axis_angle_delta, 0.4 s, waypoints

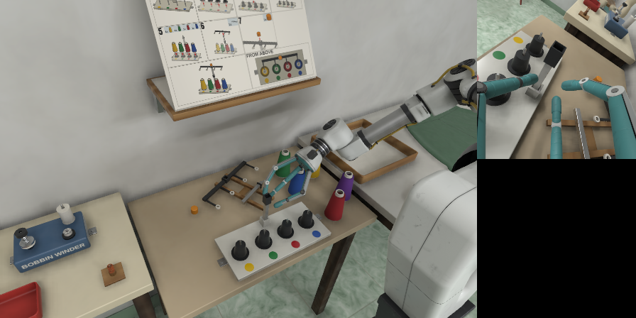R 477 -9 96, -6 85 -51, 100 8 0, 33, tips 0 -38 200, 13 8 199, -13 8 200. Camera -61 409 787, 68 -38 -63, -48 -88 2

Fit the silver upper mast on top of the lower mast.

position: 10.7 0.8 -2.3; rotation: -0.67 -0.18 0.72 30.0; gripper: 3.3; thumb: 0.0 0.0 0.0; index: 0.0 0.0 0.0; middle: 0.0 0.0 0.0
